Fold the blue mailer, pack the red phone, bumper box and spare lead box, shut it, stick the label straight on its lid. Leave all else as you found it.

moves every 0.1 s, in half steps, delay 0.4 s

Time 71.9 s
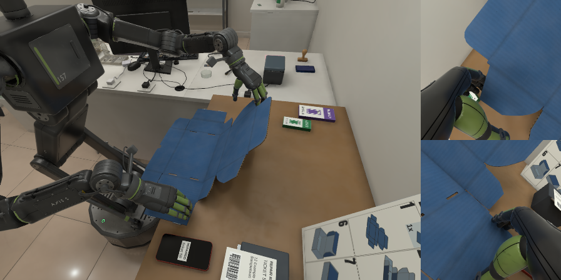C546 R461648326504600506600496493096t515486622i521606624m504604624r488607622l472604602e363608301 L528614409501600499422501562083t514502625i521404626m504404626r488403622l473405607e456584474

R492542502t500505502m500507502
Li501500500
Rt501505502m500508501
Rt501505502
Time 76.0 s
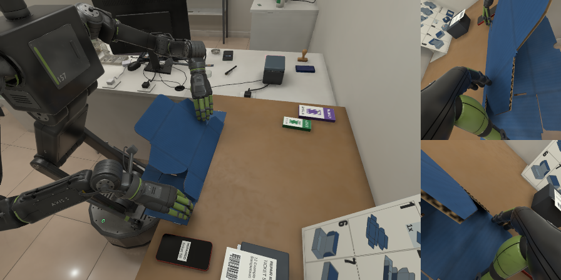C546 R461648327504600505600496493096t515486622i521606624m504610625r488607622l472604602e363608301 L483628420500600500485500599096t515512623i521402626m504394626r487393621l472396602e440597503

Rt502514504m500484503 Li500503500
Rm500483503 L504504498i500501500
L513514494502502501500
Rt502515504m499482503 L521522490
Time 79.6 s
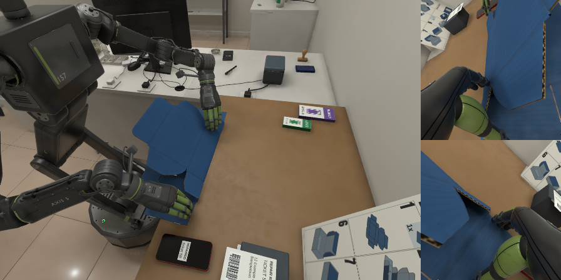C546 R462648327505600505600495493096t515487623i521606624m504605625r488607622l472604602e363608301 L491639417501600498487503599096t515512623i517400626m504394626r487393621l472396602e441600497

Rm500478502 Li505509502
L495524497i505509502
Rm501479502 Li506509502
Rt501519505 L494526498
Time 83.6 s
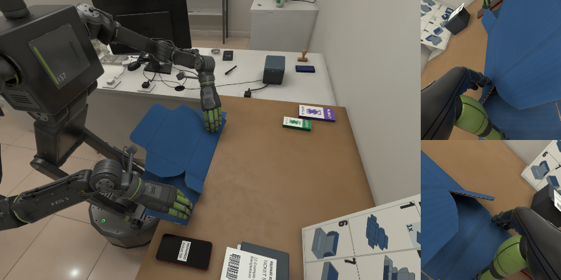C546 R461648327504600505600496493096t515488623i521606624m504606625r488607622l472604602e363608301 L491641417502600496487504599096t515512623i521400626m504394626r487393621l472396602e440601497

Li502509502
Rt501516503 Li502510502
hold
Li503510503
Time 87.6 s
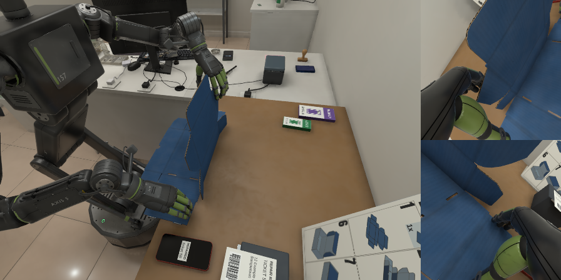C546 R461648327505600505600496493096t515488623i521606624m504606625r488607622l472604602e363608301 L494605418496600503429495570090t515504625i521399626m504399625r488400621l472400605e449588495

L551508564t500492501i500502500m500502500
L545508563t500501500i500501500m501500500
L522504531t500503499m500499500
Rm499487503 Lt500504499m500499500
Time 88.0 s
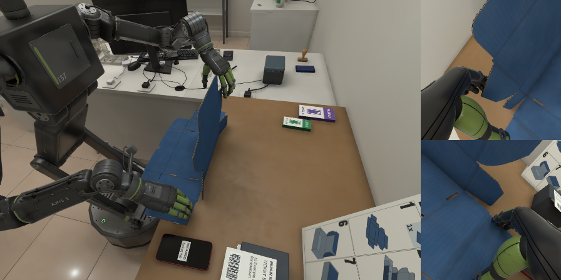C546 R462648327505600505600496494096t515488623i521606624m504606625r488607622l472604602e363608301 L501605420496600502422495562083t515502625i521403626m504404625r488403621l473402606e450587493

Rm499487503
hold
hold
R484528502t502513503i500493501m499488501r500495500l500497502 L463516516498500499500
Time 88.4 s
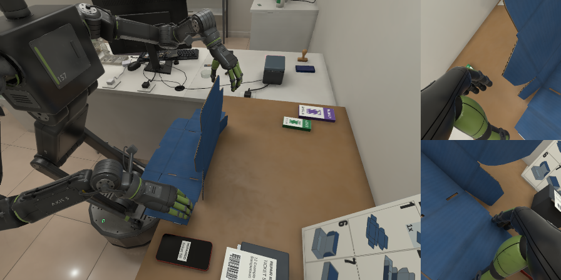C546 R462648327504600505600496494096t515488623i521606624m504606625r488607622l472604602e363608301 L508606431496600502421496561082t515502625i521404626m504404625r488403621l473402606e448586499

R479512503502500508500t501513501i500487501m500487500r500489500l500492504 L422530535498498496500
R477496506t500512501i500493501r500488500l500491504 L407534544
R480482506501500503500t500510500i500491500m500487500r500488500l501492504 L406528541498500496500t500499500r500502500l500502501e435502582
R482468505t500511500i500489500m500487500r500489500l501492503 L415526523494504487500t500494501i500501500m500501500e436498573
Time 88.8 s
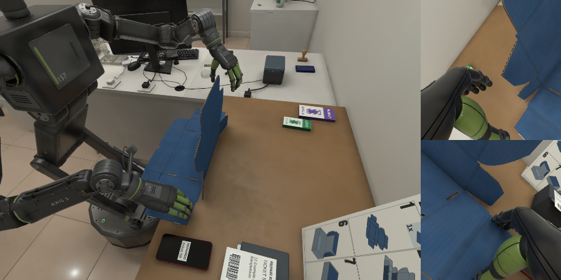C546 R461648327504600505600496494096t515489623i521605624m504607625r488607622l472604602e363608301 L507606431496600502421496561083t515502624i521404626m504404625r488403621l473402606e448586499

R484462506498500499500t500505500i500497500m500499500r500496500l500496502 L431522503491512477500t500497500i500503500m500504500r500503500l500503501
R489468510497498501500t501519499i500492500m500495500r500495500l500494501 L441520488490518475500t500493500m500502500
R496474517497496501500t500509500i500491500m500490500r500490500l500487501 L448518480490520472500t500499500i500503500m500504500r500503500l500502501
R505484529498494499500t500510500i500490500m500488500r500488500l500488500 L449518479488520471500t500495500i500503500
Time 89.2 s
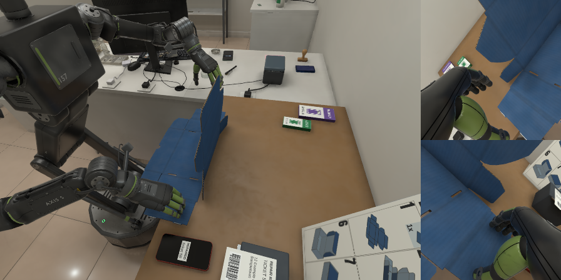C546 R458646327502600505600499494074t515503625i521591626m504592625r488591622l472594607e361607299 L488614439501600500421501561082t515501624i521404626m504404625r488404621l473404606e435589516

R511492541497492498500t499506500i500489500m500488500r500488500l500489500 L449518479489520469500t501488500i500507500m500505500r500504500l500503501
R513494546494492498500t500509500i500488500m500488500r500488500l500490500 L448518480489518469500t500498500i500501500m500501500
R511494545496492499500t500509500i500487500m500488500r500491500l500491500 L448520480490518472500t500492500i500505500m500504500r500504500l500503501
R512494544496492499500t500510500m500488500r500493500l500490500 L448520480490520472500t500505500i500501500m500502500r500502500
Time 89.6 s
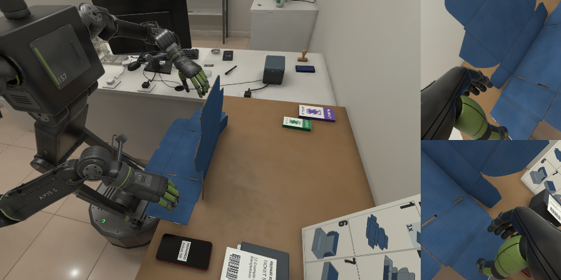C546 R456639330502600504600498496049t516517624i521580626m504582625r488581622l473581610e361605298 L476618436521597491432521570073t515496625i521408626m504408625r488407621l473406607e423590526

R514496545496494499500t500509500i500493500m500495500r500495500l500495500 L451520480489520469500t500502500i500503500m500504500r500503500l500503501
R522498558497492498500t500504500i500495500m500495500r500495500l500495500 L449520479489520469500
R533502570498490499500t500503499i500496499m500498500r500495500 L449520479489520469500t500499500i500503500m500503500r500503500l500503500
R541506577500488500500t501509497i500493498m500496499r500497500 L453520481489520469500t500494500m500501500
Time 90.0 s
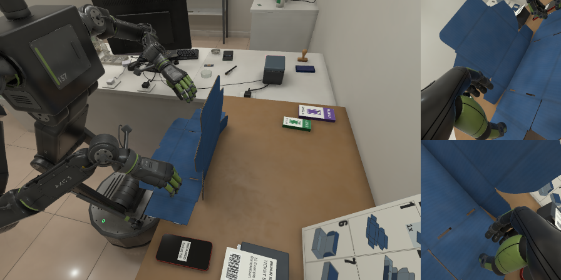C546 R459638340502600501600498503025t515527625i521566626m504567625r488567622l472569609e368608302 L466622431540589480449540576060t515488625i521413626m504412625r488412621l473410609e412592531

R541508580500488500500t500499500i500499500m501500500 L452522478491518470500t500498500m500502500r500502500l500502500
R541508580498490499500t500502500i500499500m500499500 L449534472493514478500t500495500i500503500m500503500
R541510572498490499500t500505498i500497499m500498499 L446550462494508487500t500501500i500499500m499500500
R536528540t499498501i500502500m500499500 L442562453497504493500t500502500i500500499m500501500
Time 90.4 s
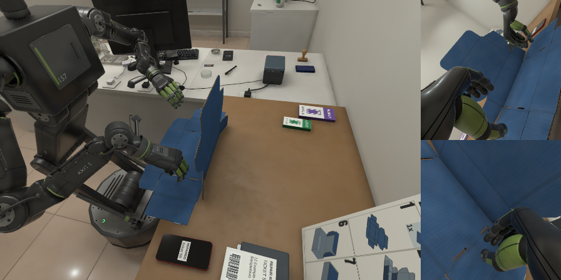C546 R465639353503600499600497509011t515534624i521559625m504561625r488561622l472562609e377613309 L456626425556575465473556578060t515490625i521416626m504415625r488415621l473414609e399598533

R526544508 L444570447
R512548493 L470572444
R502540497 L495568446
R498532496 L506542466i500500501
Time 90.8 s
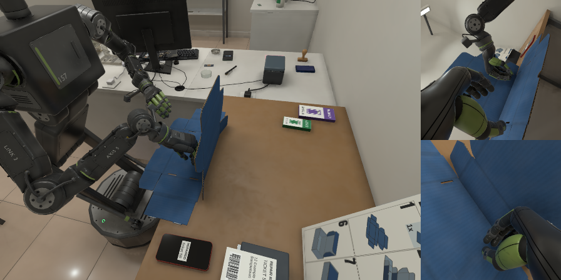C546 R474642370503600498598497518003t516539622i521556624m504559624r488560622l472562609e390616320 L445635418563565456489563577055t515487625i521417626m504417625r488416621l473415609e381609526

R498532496501500503500t501501500
hold
hold
Rt502500500
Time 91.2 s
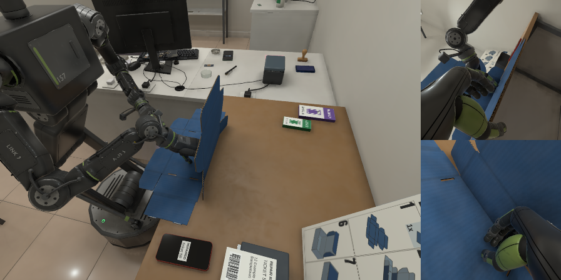C546 R477647370504600498598496518011t514534624i521559625m504559625r488560622l472562609e391617323 L439650407563564456489563577056t515489625i521417625m504417625r488416621l473415609e370621512

Rt502501500
hold
Rt503501501 L504502501
hold
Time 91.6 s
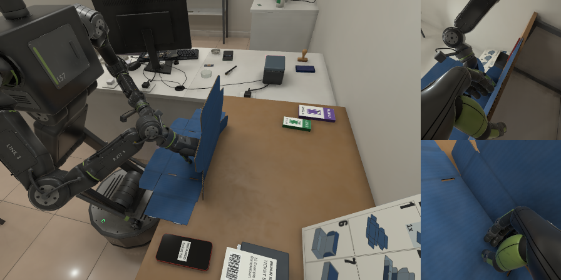C546 R477647370504600499598497518011t514533624i521559625m504559625r488560622l472562609e391617323 L440651406563565456489563577056t515489625i521417626m504417625r488416621l473415609e370622510

hold
Rt503502501
hold
L518498495
L541498489
L549486487
L538466489
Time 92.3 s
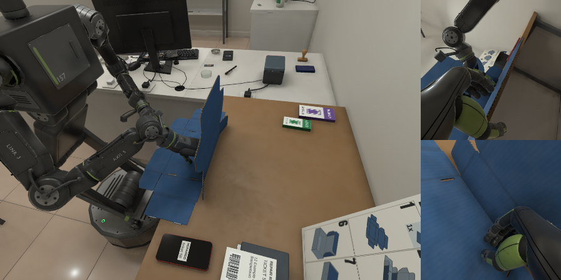C546 R477647370504600499598497518011t514533625i521559625m504559625r488560622l472562609e391617323 L440651407563565456489563577056t515489625i521417626m504417625r488416621l473415609e371622510

L522452493
Rt503502499 L518444495
L523442494
L530444491t497496499
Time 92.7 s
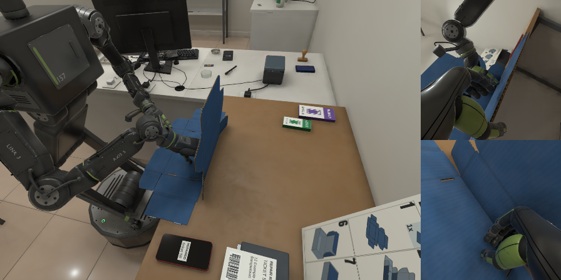C546 R477647369504600499598497518011t515533625i521559625m504559625r488560622l472562609e391617323 L447649405563565456489563577056t515489625i521417626m504417625r488416621l473415609e379623510

Rt503501500 L539452487t496494499
L549460484t496492499
Rt503500501 L556472484t496489500
Rt502498501 L559484483t496487500
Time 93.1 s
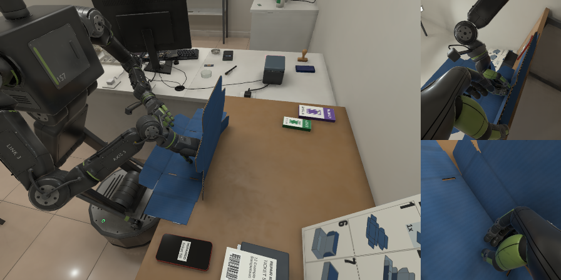C546 R477647369504600499598497518010t515534624i521559625m504559625r488560622l472562609e391617323 L451637404563565456489563577061t517494625i521417626m504417625r488416621l473415609e390621513

Rt501502500i500497500m500499500 L556494484t497486500
Rt500503499i500495499m500498499 L546504485t497486500
L538510486t497488499
Rt500502500i500496499m500499500 L533514490t497490499
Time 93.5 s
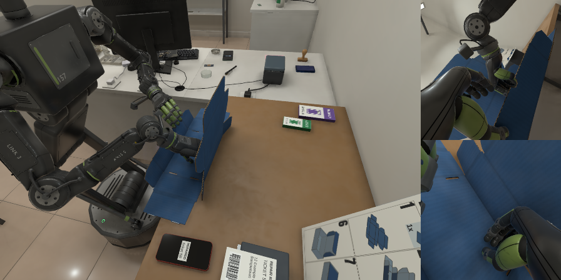C546 R478648369504600499598496518007t515537623i521560625m504559625r488560622l472562609e391617323 L462630401563565456489563577063t516496624i521417626m504417625r488416621l473415609e404618513

Rt500501500i500497499 L526512493
Rm500501500 Lt498496500
R492530497t500499500m500501500 Lt498499500
Ri500498499 Lt499501500
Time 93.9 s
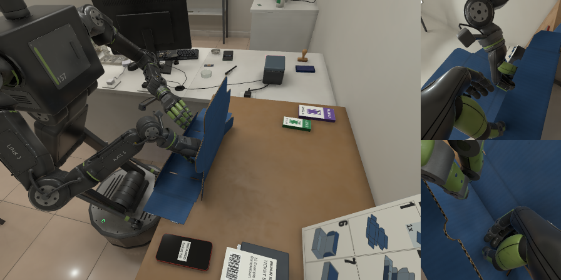C546 R478648370505600499598495518006t515538623i520560625m504558624r488560622l472562609e390617323 L470630399563565456489563577053t515486624i521417626m504417625r488416621l473415609e412617509

Rt500500501i500497499 Lt499502500
Rt500503500i500495499m500499500 L504508498t499503501
Rt501506499i500494499m500498500 L504514498t499504501
L504520501t500505501
Rt501502499i500496499m499500500 L504520501t501506500
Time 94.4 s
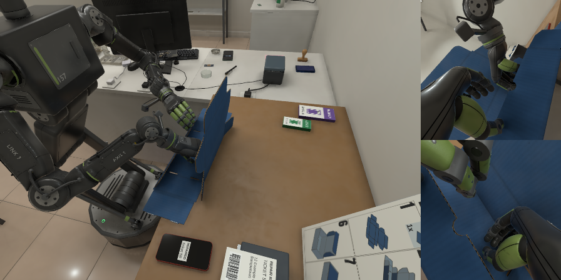C546 R478648370505600499598495518006t515538623i520560625m504558625r488560622l472562609e390617323 L472631398563565456489563577050t514483624i521417626m504417625r488416621l473415609e413617508

Rt500499500i500498499m500501500 L504518501t502507500
Rt500496501i501500500m500502500 L503518499t502507500
Rt500496502i501501501 L500518500t502507500
L500518500502500501500t502506500
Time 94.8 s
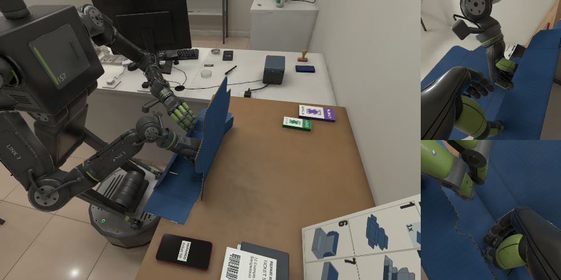C546 R478648370506600500598495518000t515542622i520557625m504557625r488560622l472562609e390617323 L472633398563564456489563577052t513485625i521417626m504417625r488416621l473415609e413617508

Rt499497501 L503518499t503506500
Rt499496501 L503518499
Rt499495502 L502520501
Rt499495502i500502501 L503522499
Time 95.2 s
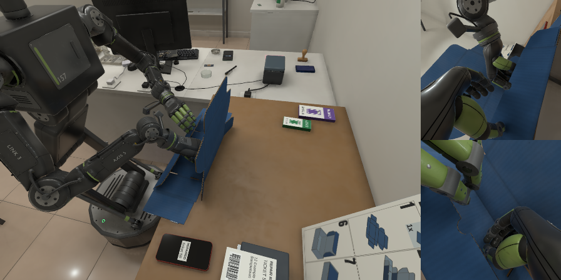C546 R478648370506600500598494517000t516542622i521557624m504558624r488560622l472562609e390617323 L472635398563564456489563577055t513488624i521417626m504417625r488416621l473415609e411618507

L503522499t504507500
Rt499494502 L506522499
Rt499493502m500501501 L506524499t506509501
L506524499t507510501
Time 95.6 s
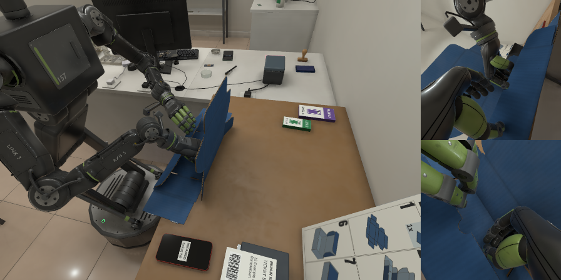C546 R478648370506600500598494517000t516542622i521557624m504558624r488560622l472562609e390617323 L472636398563564457490562577054t513487624i521417626m504417625r488416621l473415609e411619507

L506524499t508511501
Rt499493502 L507526497t509513501
L507528497t510514501
hold
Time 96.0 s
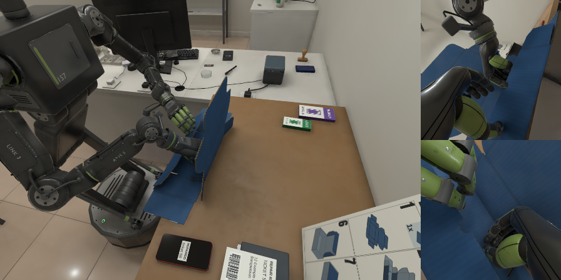C546 R478648370506600500598494517000t516543622i521557624m504559625r488560622l472562609e390617323 L472637398563564457490562578053t512485623i521417626m504417625r488416621l473415609e410619507

Lt512515501
Ri500502501 L507528497t512516501
Lt513517501
Lt514518500
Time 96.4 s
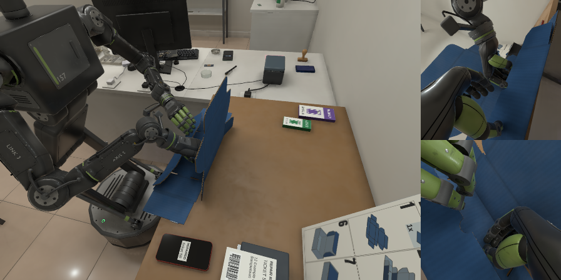C546 R478648370506600499598494517001t516542622i521557625m504559625r488560622l472562609e390617323 L472637398563564457490562578052t511485624i521417626m504417625r488416621l473415609e410619507

Lt515519500
Lt516519499
Lt516520499
hold
Lt514519499
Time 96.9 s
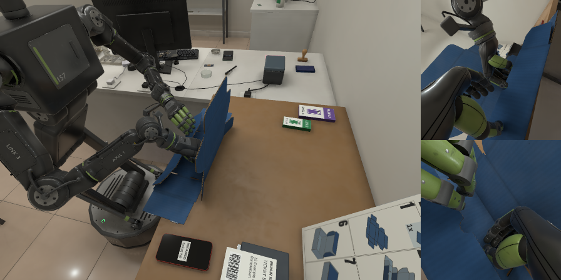C546 R478648370506600499598494517002t516542622i520557625m504559625r488560622l472562609e390617323 L472637398564564457490562578053t512485624i521417626m504417625r488416621l473415609e410619507

Lt513519498
hold
L507528500t512519498
Lt509518499
hold
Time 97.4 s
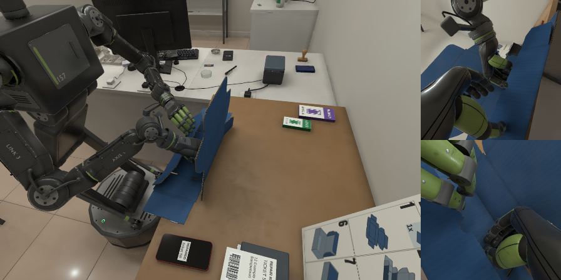C546 R478648370506600499598494517002t516542622i520557625m504559625r488560622l472562609e390617323 L472637398563564457490562578055t516488625i521417626m504417625r488416621l473415609e410619507

Lt508516499
L510530499t507516498
Lt506515498
L510528499t506515498
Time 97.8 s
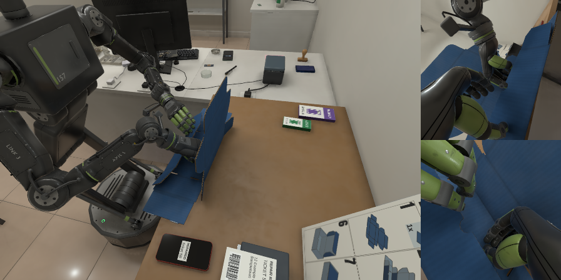C546 R478648370506600500598494518002t516542622i520557625m504559625r488560622l472562609e390617323 L472637398563564457490562578058t518490625i521417626m504417625r488416621l473415609e410619507

Lt506515499
Lt505514499
Lt505512499
L510528499t505511499
hold
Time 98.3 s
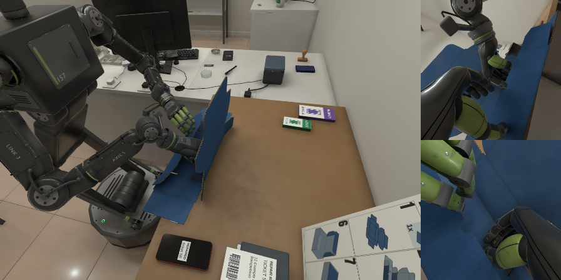C546 R478648370506600499598494518002t516542622i520557625m504559625r488560622l472562609e390617323 L472637398563565457490562578057t517490624i521417626m504417625r488416621l473415609e410619507

L510526499t505510500
L510526499t505509500
L510526499t505507500
L510526499
L510526499
L511526498t505508501
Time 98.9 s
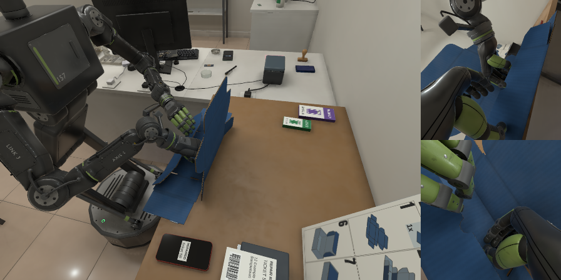C546 R478648370506600499598494517002t516542622i520557625m504559625r488560622l472562609e390617323 L471638398563565457489562578057t516489622i521417626m504417625r488416621l473415609e410619507

L509526497t505508501
L509526497
Lt505507502
L511528498
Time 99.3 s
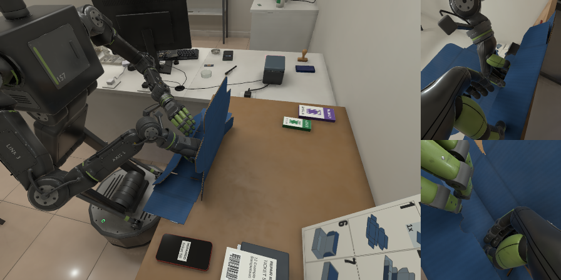C546 R478648370506600499598494517002t516542622i520557625m504559625r488560622l472562609e390617323 L471638398563565457489562578055t516487621i521417626m504417625r488416621l473415609e410620507

Lt506507502
Lt506507502
hold
L512526493t506509502
hold
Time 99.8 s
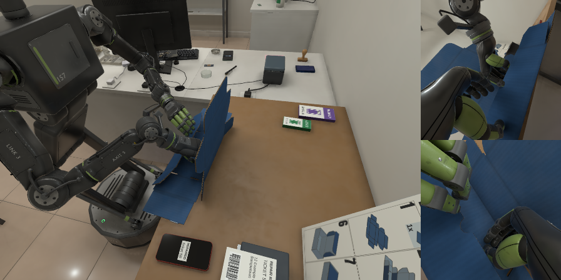C546 R478648370506600499598494517002t515542622i520557625m504559625r488560622l472562609e390617323 L471639399563565457489562578052t515485621i521417626m504417625r488416621l473415609e409620507

Lt506510502
L513528494
Lt507511502
hold
L513526494t507512503
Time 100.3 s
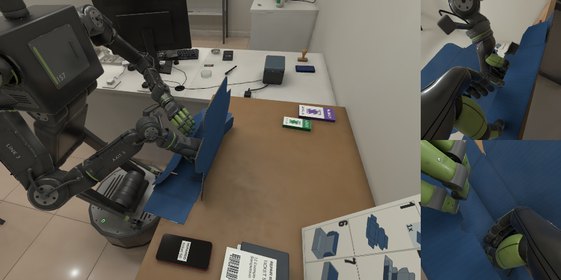C546 R478648370506600499598494517002t515541622i520557625m504559625r488560622l472562609e390617323 L471639399563565457489562578052t515484622i521417626m504417625r488416621l473415609e409620507

hold
Lt507513502
hold
Lt508514501
L515528495
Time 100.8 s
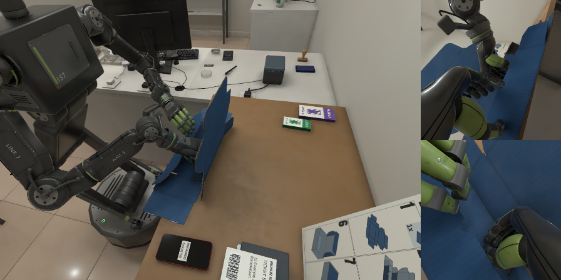C546 R478648370506600499598494517002t515541622i520558625m504559625r488560622l472562609e390617323 L471639399563565457489562578052t515484623i521417626m504417625r488416621l473415609e409620507

Lt508515501
hold
Lt507515500
Lt507516500
hold
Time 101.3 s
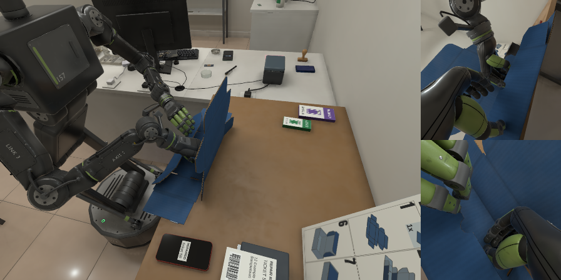C546 R478648370506600499598494517002t515541622i520558625m504559625r488560622l472562609e390617323 L471638398563565457489562578053t515486624i521417626m504417625r488416621l473415609e410619507

L503492499t507517499
L499478504497500501500
L488468507494500498500
L467466514t499503500
L449472516t496497500
L436492518t494489501
